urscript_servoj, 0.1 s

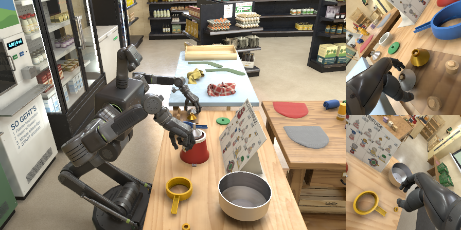R joints 146 77 -105 110 -85 81 -156, 458 -360 302, 0 0 -100, 99 17 0, 26, tips 15 26 124, 24 67 126, 6 67 125, -10 40 66, -21 39 60. L joints 126 119 -120 120 88 -53 -20, 336 464 34, 2 -1 -100, -94 34 -2, 79, tips 15 0 124, 24 -93 125, 7 -94 125, -10 -41 66, -22 -39 60. Torso joints 174. Base. Camera 678 -1235 922, -24 85 -47, 97 25 -4
servoj([2.5554, 1.3481, -1.8376, 1.9240, -1.4826, 1.4090, -2.7199]) # right
rq_move(186) # right
set_thumb([0.015, 0.026, 0.124]) # right
set_index([0.024, 0.067, 0.126]) # right
set_middle([0.006, 0.067, 0.125]) # right
set_ring([-0.010, 0.040, 0.066]) # right
set_little([-0.021, 0.039, 0.060]) # right
servoj([2.2009, 2.0734, -2.1012, 2.0896, 1.5360, -0.9336, -0.3435]) # left
rq_move(46) # left
set_thumb([0.015, 0.000, 0.124]) # left
set_index([0.024, -0.093, 0.125]) # left
set_middle([0.007, -0.094, 0.125]) # left
set_ring([-0.010, -0.041, 0.066]) # left
set_little([-0.022, -0.039, 0.060]) # left
set_torso([0.174])
set_base([0.000, 0.000, 0.0000])

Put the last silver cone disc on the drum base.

set_thumb([0.015, 0.025, 0.124]) # right
set_index([0.024, 0.068, 0.125]) # right
set_middle([0.007, 0.067, 0.125]) # right
set_little([-0.021, 0.039, 0.059]) # right
servoj([2.1964, 2.0734, -2.1198, 2.0847, 1.5296, -0.9111, -0.3499]) # left
rq_move(47) # left
set_index([0.024, -0.094, 0.125]) # left
set_ring([-0.010, -0.040, 0.066]) # left
set_little([-0.021, -0.039, 0.060]) # left
set_base([0.000, 0.000, 0.0002])
